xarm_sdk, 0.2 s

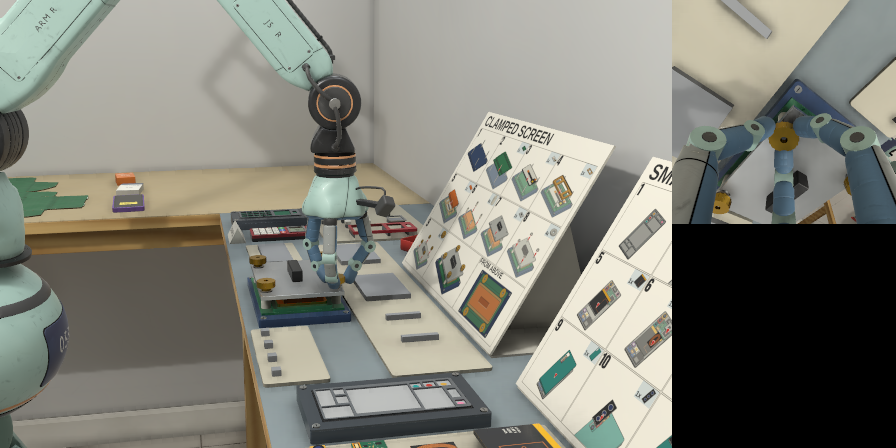R 464 -74 58, 0 0 -100, -99 -14 0, 20, tips 0 -17 146, 16 9 146, -17 9 146. Base. Camera 250 -1191 410, 18 95 -24, 98 -19 -1
arm.set_servo_cartesian([464.0, -73.5, 57.8, -179.7, -0.2, -81.9])
arm.set_gripper_position(122)
arm.move_thumb(0.0, -17.5, 146.5)
arm.move_index(15.7, 8.9, 146.0)
arm.move_middle(-16.5, 9.3, 146.0)
base.move(0.0, 0.0, 0.0)

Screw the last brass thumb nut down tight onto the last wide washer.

arm.set_servo_cartesian([463.0, -73.3, 58.8, -179.7, -0.2, -68.4])
arm.set_gripper_position(130)
arm.move_thumb(0.0, -19.5, 146.5)
arm.move_index(17.7, 9.9, 146.0)
arm.move_middle(-18.5, 10.3, 146.0)
base.move(0.0, -0.1, 0.0)
